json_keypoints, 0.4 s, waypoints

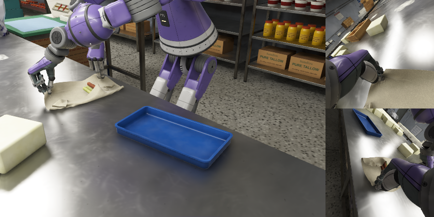R 335 -64 32, 0 -1 -100, 68 73 0, 0, tips 14 36 126, 22 48 125, 8 49 126, -10 43 56. L 565 -68 33, 0 0 -100, -66 75 0, 0, tips 15 -37 125, 23 -49 125, 8 -49 126, -10 -43 56. Base. Camera 944 931 466, -62 -64 -46, -72 69 0
{"right": {"points": [334.9, -63.1, 152.2, 328.3, -71.5, 32.2, 341.8, -56.8, 32.1], "thumb": [14.1, 36.0, 126.0], "index": [22.1, 47.6, 124.8], "middle": [8.1, 48.7, 126.3], "ring": [-10.1, 42.8, 55.7]}, "left": {"points": [564.8, -68.5, 153.1, 558.2, -60.8, 33.1, 571.4, -75.8, 33.1], "thumb": [15.0, -37.5, 125.1], "index": [22.7, -48.9, 125.2], "middle": [8.0, -48.6, 125.9], "ring": [-10.0, -42.8, 55.7]}, "base": [0.0, 0.0, 0.000]}

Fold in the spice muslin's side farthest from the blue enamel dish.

{"right": {"points": [335.1, -61.7, 153.6, 328.7, -70.4, 33.6, 341.9, -54.8, 33.6], "thumb": [16.8, 62.1, 116.5], "index": [20.1, 38.5, 120.8], "middle": [4.7, 37.6, 120.4], "ring": [-10.1, 42.7, 55.8]}, "left": {"points": [564.2, -67.8, 154.0, 557.7, -60.0, 34.0, 570.5, -75.3, 34.0], "thumb": [17.0, -59.9, 116.3], "index": [20.4, -39.5, 121.2], "middle": [4.5, -37.9, 120.0], "ring": [-10.0, -42.9, 55.7]}}
